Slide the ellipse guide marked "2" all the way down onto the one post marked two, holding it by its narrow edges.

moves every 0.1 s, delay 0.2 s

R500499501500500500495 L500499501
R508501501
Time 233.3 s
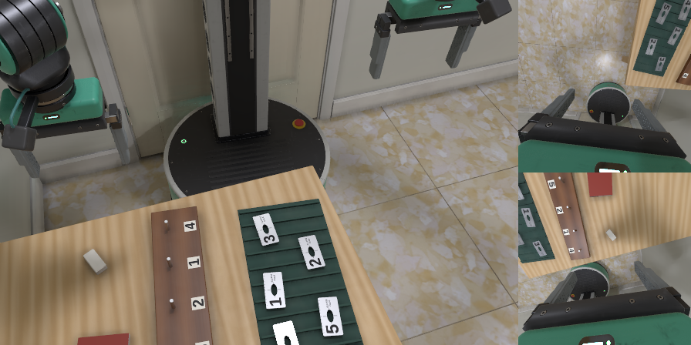C552 R440628354500600500402500480110e369584413 L559614389499600500402500478110e629572449

R519504500500500500490
R533507498
R545510497500501500490
R552513496
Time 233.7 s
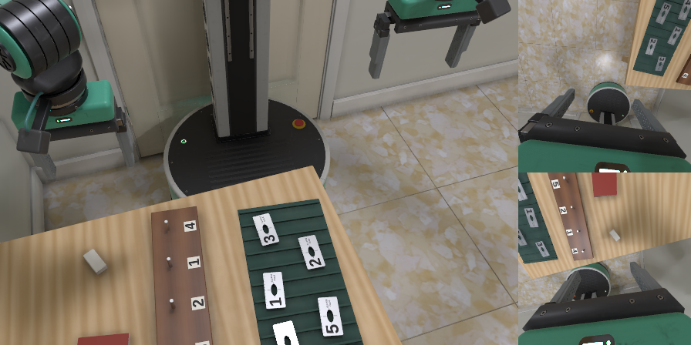C552 R447630353500600500402500480095e374585409 L559613389500600500402500478110e629572449

R552514496500501500490
R552515497 L501499502
R552515497499500500490
R550516497499500500500
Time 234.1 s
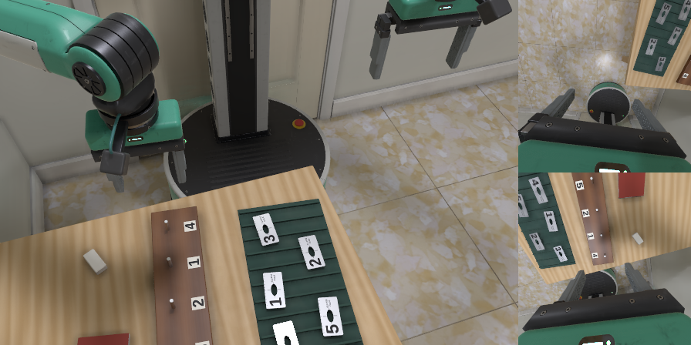C552 R469636351500600500402500481075e390588399 L559614389500600500402500478110e629572449

R551517497500501500490e545505484
R550519497
R550519496499501499489
R548522497 L499499501
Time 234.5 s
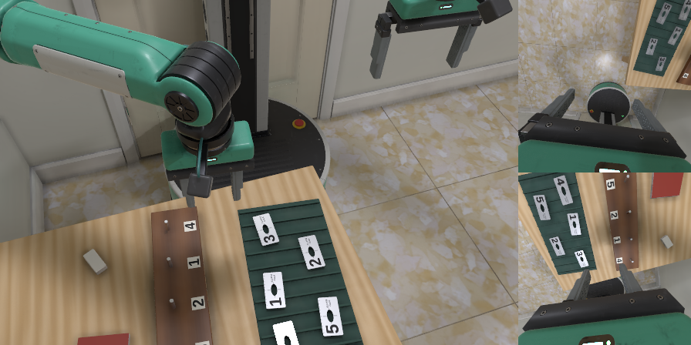C552 R491643349499600501402499482055e409590393 L559614389500600500402500478110e629572449

R547524497
R545527497
R543531497500501500500
R535533497
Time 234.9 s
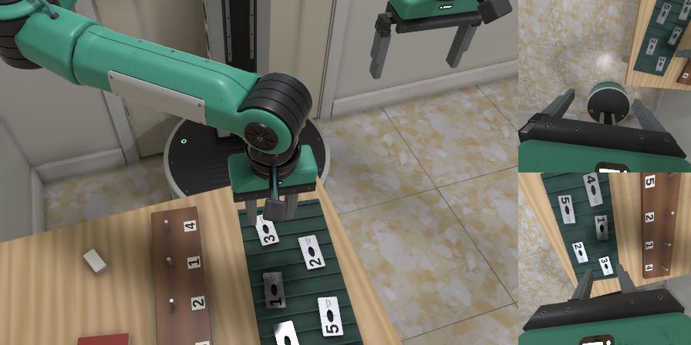C552 R511654348500600500402500483044e428596390 L559614389500600500402500478110e629572449

R525532498
R514526499
R505519500
R501511501
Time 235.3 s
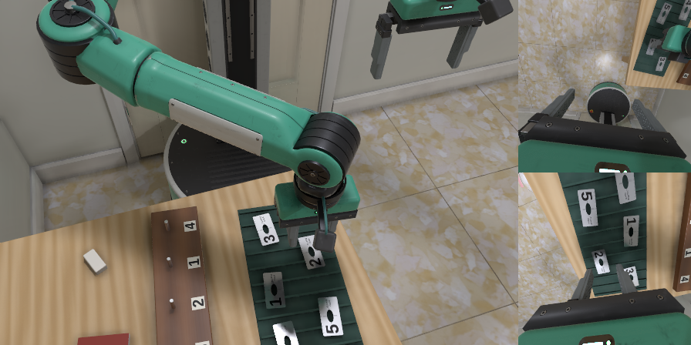C552 R523667346499600501401499483044e442602391 L560614389499600500402500478110e629572449

R499505501
R499501501
hold
hold
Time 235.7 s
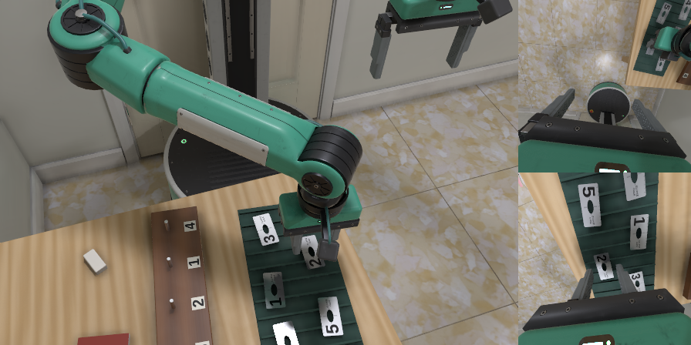C552 R523671346500600500401500483044e442604391 L559614389499600500402500478110e629572449

R499499500
hold
hold
hold
hold
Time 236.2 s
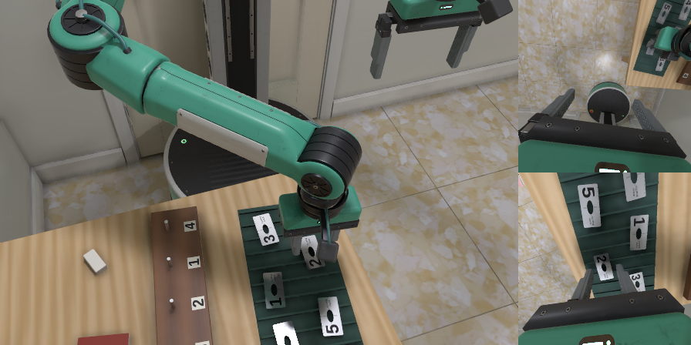C552 R523671346500600500401500483044e443604391 L559614389499600500402500478110e629572449

hold
R498498502
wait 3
R500502502
R501505503
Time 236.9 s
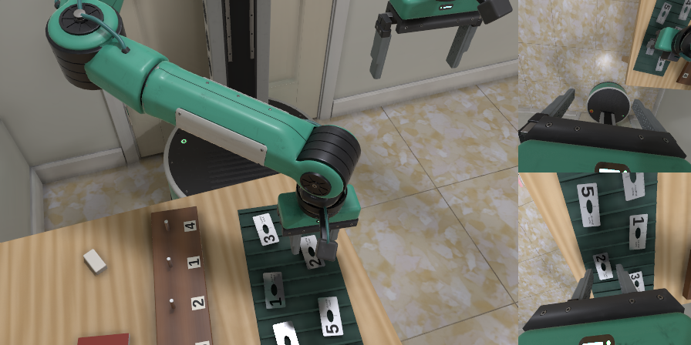C552 R523671346500600500401500483044e442604391 L559614389499600500402500478110e629572449

R500507502
R499508501
R499508501
R499506501
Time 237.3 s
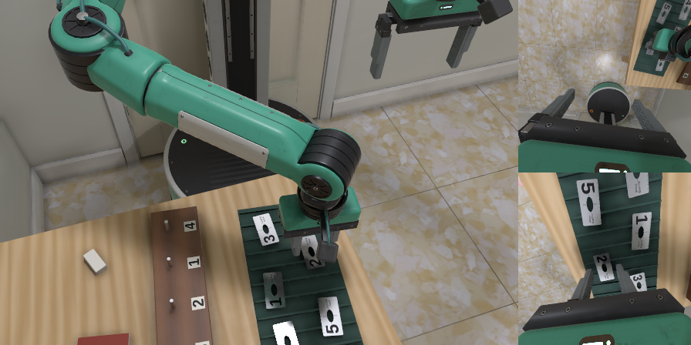C552 R523674347500600500401500483044e443605391 L559614389499600500402500478110e629572449

R499503501
R499501501
R499500501
R499499501500500500483
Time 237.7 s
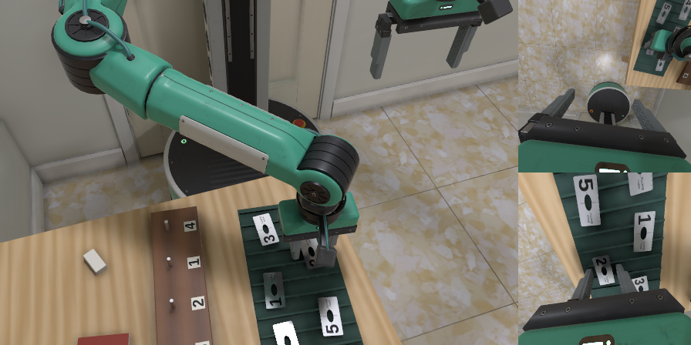C552 R523676347500600500401500483044e443606392 L559614389499600500402500478110e629572449

R499499501
hold
hold
hold
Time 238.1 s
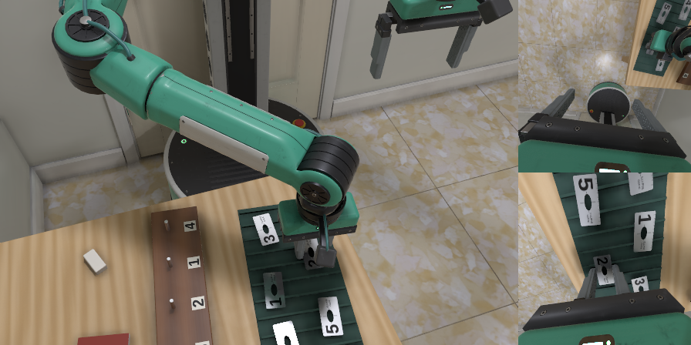C552 R523676347500600500401500483030e443607392 L559614389499600500402500478110e629572449

R499499501500499500497
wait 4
R499493500
R496486500
R490478497
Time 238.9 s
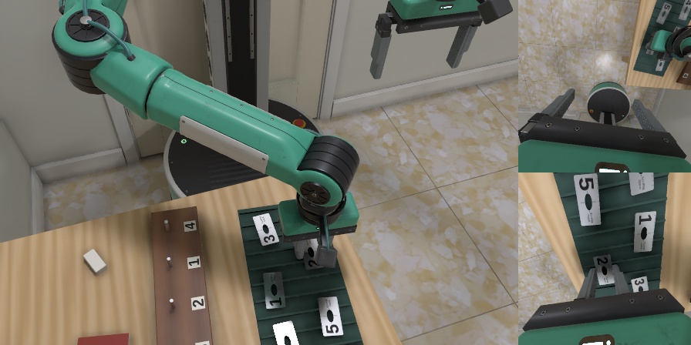C552 R523676347499600500402499483030e443606392 L559614389499600500402500478110e629572449

R482474493
R471472488
R461475485
R456481482
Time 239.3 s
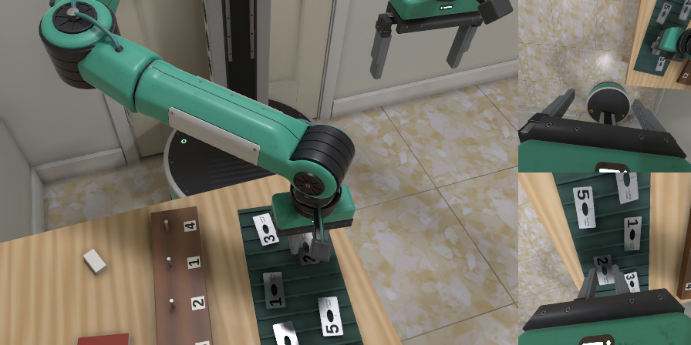C552 R518667345500600500402500482030e436601390 L559614389499600500402499478110e629572449

R454486481
R453490480
R453493480
R453497480
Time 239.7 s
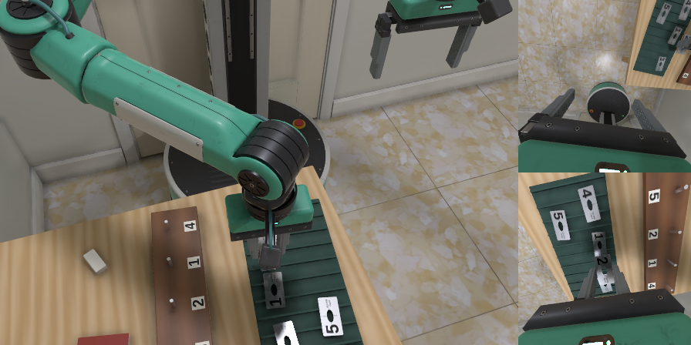C552 R500660337500600500402500482030e423597391 L559614389499600500402500478110e629572449

R454500480
R457504481499501500500
R463508485
R472510489
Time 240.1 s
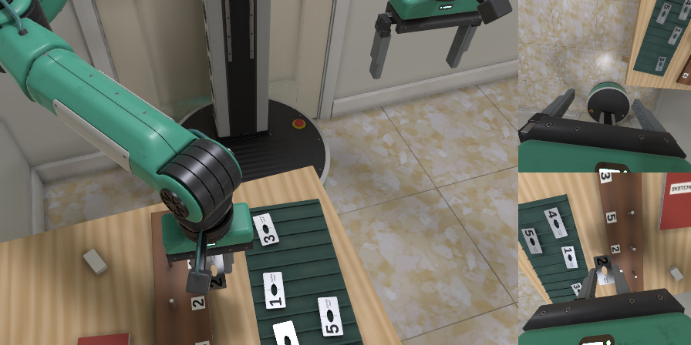C552 R481659328500600501402500483030e412597392 L559614389499600500402500478110e629572449

R481510493
R491509497
R497506500
R500503501
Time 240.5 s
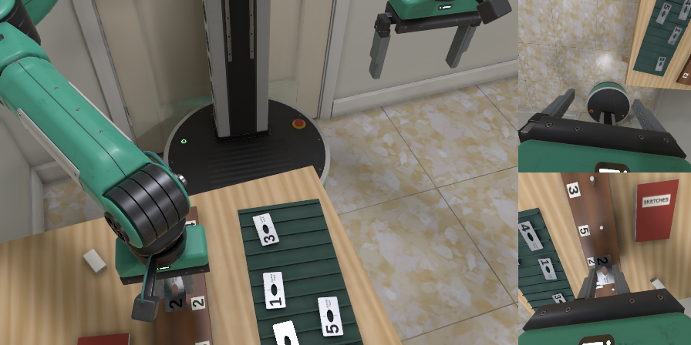C552 R470663323500600500401500483030e409599393 L559614389500600500402500478110e629572449

R500502501
R500502501
hold
hold
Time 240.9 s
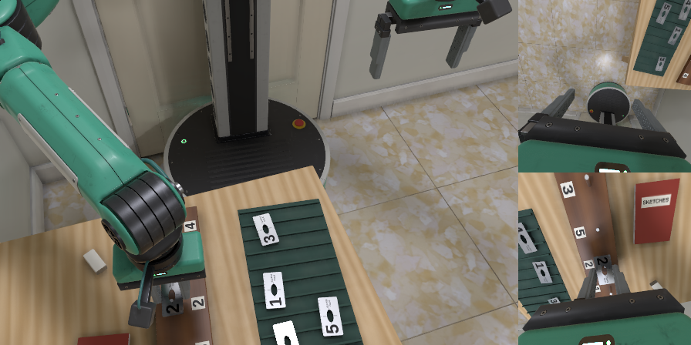C552 R470665323500600500401500483030e409600393 L559614389499600500402500478110e629572449

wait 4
R501499502
hold
R500499501
hold
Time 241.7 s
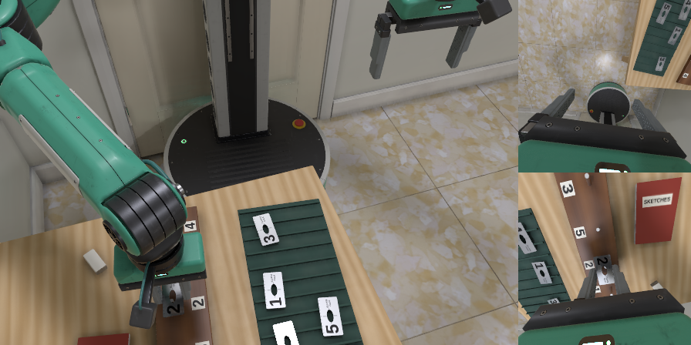C552 R470666323500600500401500483030e409600393 L559614389500600500402500478110e629572449

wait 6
R499499500
R498499499
R498500499
R499501500
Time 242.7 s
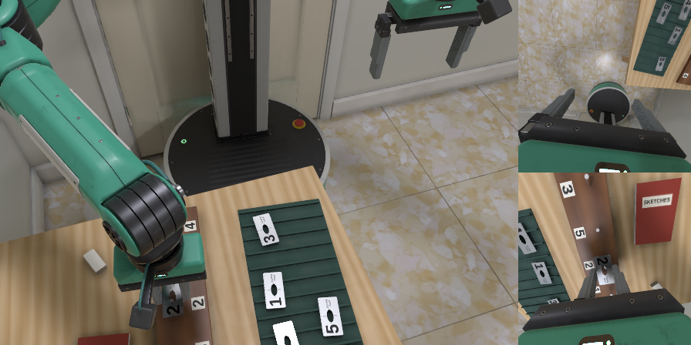C552 R470666323500600500401500483030e409600393 L559614389499600500402500478110e629572449

R499502501
R500504501
R500505501
R500505501
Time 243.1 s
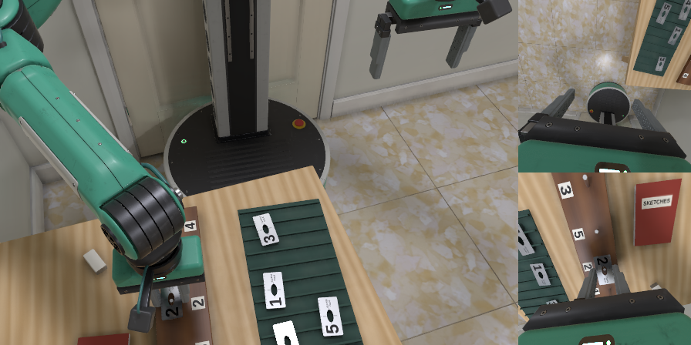C552 R469667322500600500401500483030e410601393 L559614389499600500402500478110e629572449

R500505501
R500505501
R500504502
R500504502
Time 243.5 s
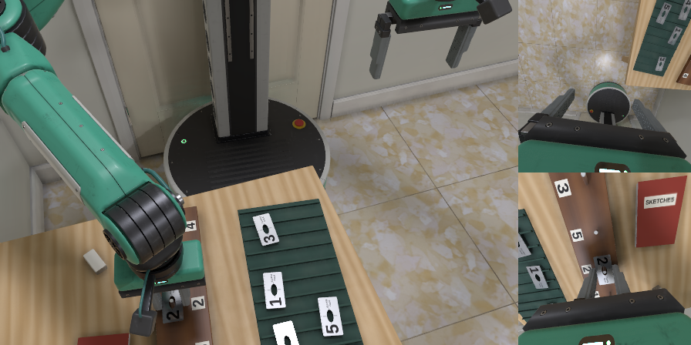C552 R470670322500600500401500483030e410602393 L559614389500600500402500478110e629572449

R500504501
R500505501
R500504501
R499503501
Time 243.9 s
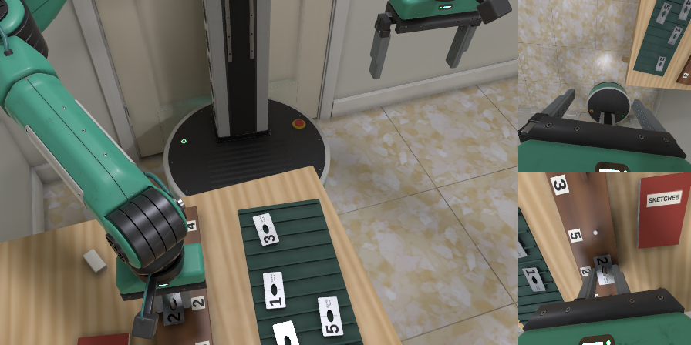C552 R470672322500600500401500483030e411603393 L559614389500600500402500478110e629572449

R499501501
R500501501
R500501501
R500502501
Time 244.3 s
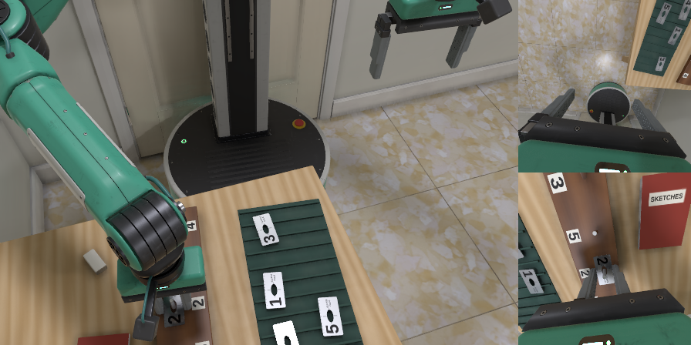C552 R469673322500600500401500483030e411604394 L559614389500600500402500478110e629572449

R500499501
hold
hold
hold
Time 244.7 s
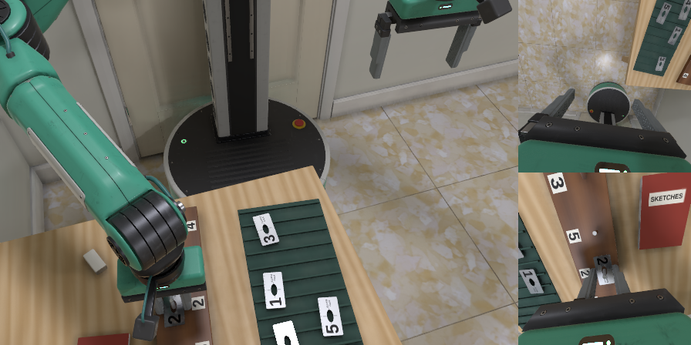C552 R470673322500600500401500483030e411604394 L559614389499600500402500478110e629572449

hold
hold
R500499501500500500518
hold
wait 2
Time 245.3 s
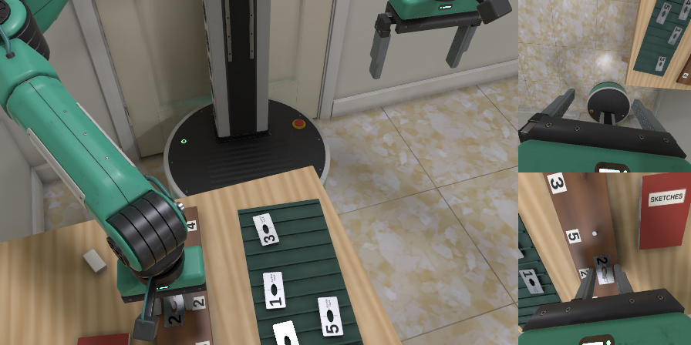C552 R470673322500600500401500483048e411604394 L559614389500600500402500478110e629572449

R500495501
R500487501
R499474501
R499462502
R500455502
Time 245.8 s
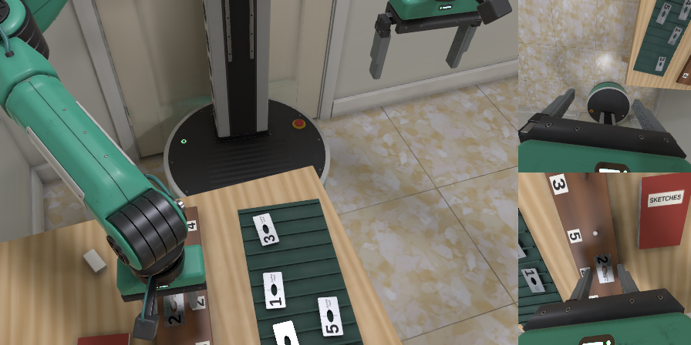C552 R470670322500600500401500483048e410601393 L559614389499600500402500478110e629572449

R500456501
R500465501
R500477501
R500487501
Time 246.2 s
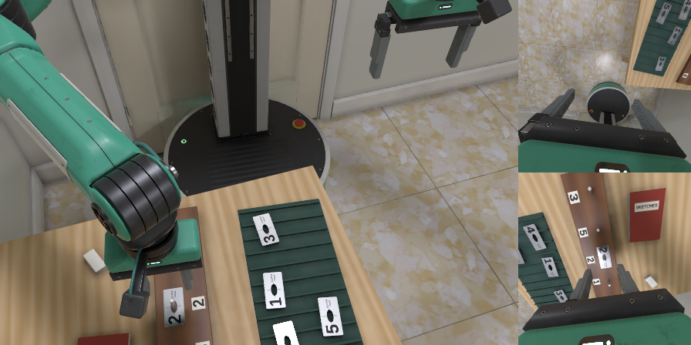C552 R470653322500600500401500483048e408593393 L559614390500600500402500478110e629572449

hold
hold
R499499501
hold
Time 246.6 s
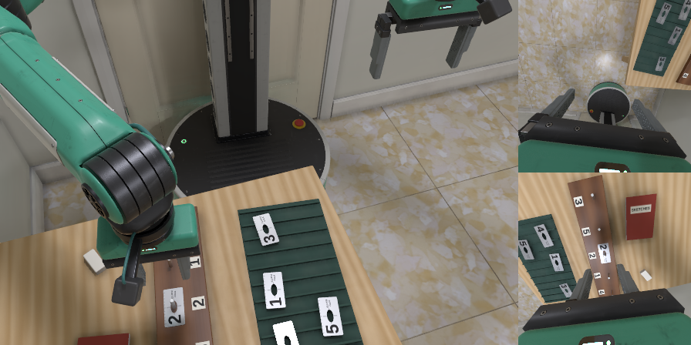C552 R470648322500600500401500483048e408592393 L559614389499600500402500478110e629572449

hold
hold
hold
hold
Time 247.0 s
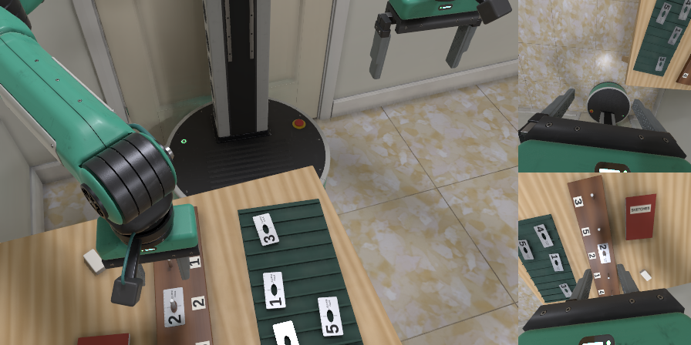C552 R469648322500600500401500483048e408592393 L559614389500600500402500478110e629572449

hold
hold
hold
hold
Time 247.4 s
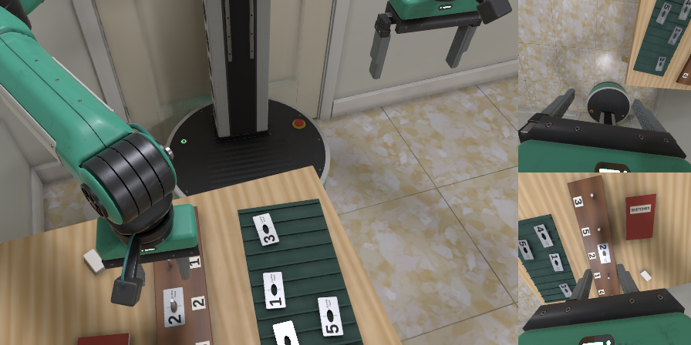C552 R469648322500600500401500483048e408592393 L559614389500600500402500478110e629572449

done
